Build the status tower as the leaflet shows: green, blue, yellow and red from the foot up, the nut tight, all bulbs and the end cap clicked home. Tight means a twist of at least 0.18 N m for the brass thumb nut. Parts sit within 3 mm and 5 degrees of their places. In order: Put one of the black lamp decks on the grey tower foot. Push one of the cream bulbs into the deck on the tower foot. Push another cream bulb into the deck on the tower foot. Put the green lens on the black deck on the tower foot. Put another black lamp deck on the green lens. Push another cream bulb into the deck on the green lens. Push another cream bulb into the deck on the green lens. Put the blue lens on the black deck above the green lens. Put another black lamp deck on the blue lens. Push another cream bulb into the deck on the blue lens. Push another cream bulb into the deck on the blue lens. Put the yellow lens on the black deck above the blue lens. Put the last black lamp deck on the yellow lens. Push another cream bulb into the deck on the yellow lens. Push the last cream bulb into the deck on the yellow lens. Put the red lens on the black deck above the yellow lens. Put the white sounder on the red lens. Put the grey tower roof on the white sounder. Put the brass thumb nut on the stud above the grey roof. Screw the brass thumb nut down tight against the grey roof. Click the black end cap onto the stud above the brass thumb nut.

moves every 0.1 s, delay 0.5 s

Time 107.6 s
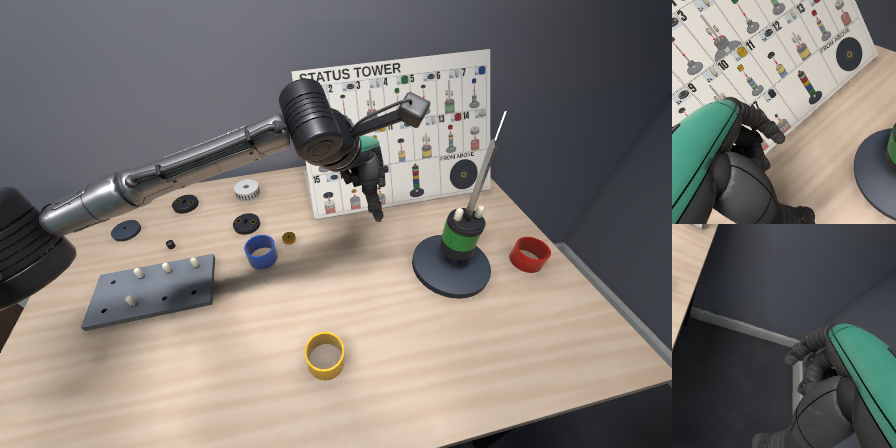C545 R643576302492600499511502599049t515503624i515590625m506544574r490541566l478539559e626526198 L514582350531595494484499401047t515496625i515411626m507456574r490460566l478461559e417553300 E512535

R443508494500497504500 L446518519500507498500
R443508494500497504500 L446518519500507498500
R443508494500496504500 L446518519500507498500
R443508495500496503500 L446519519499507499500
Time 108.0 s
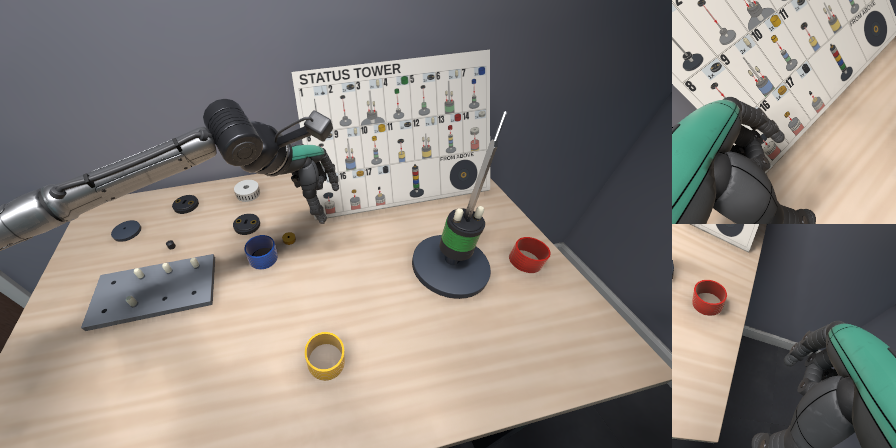C545 R620580300487599499505502600049t515503624i515590625m506544574r490541566l478539559e625523193 L492590358533594490474499404048t515497624i515410626m507456574r490460566l478461559e401553291 E512535

R444509498500496503500 L448518519499507499500
R445508503500496504500 L450517518500507499500
R446508509500496504500 L458515515500506499500
R446508515500496504500 L469511511500504499500
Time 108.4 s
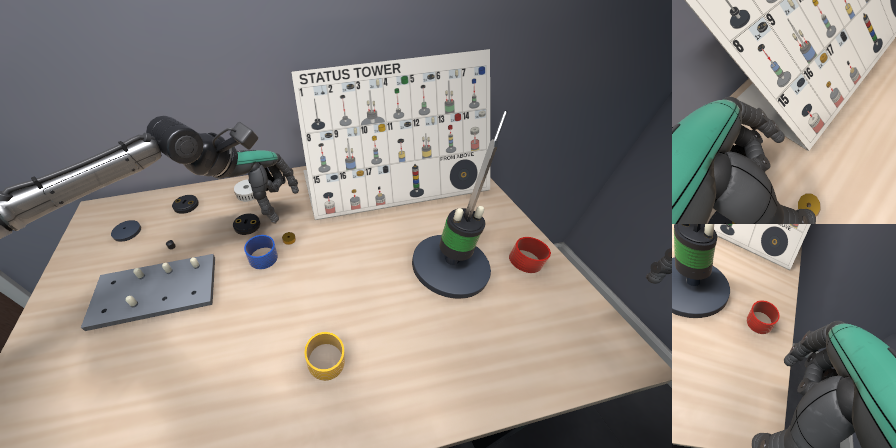C545 R597583298483599498501503600049t515503624i515590625m506544574r490541566l478539559e624522193 L471597365535593486464500407048t515497624i515410626m507456574r490460566l478461559e393551283 E512535

R447508520500496503500e502541550 L483506506
R448508522500497503500e495540555 L493503502
R447508522500497503500e490536555 L498500500
R447508521500497503500e484536553
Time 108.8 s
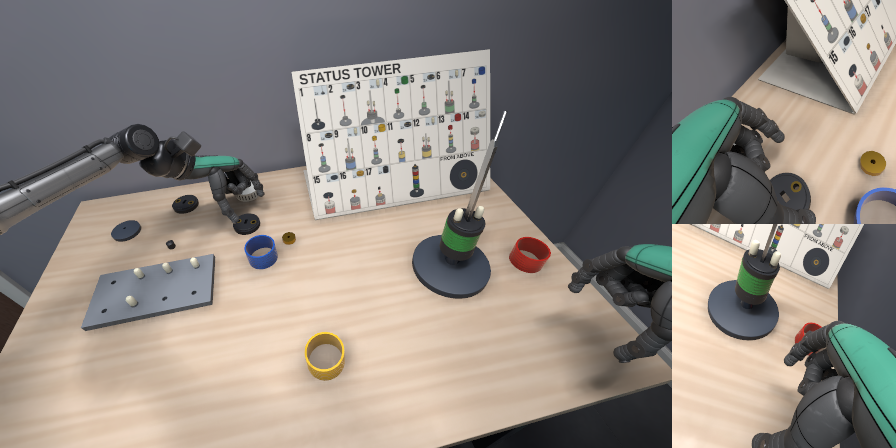C545 R575587298479598496495503600049t515503624i515590625m506544574r490541566l478539559e627527199 L451604373536592482455500411048t515497624i515410626m507456574r490460566l478461559e393553282 E512535

R447508522501496503500e478533551
R447508522500496503500
R448508522500497503500
R448508522501497503500
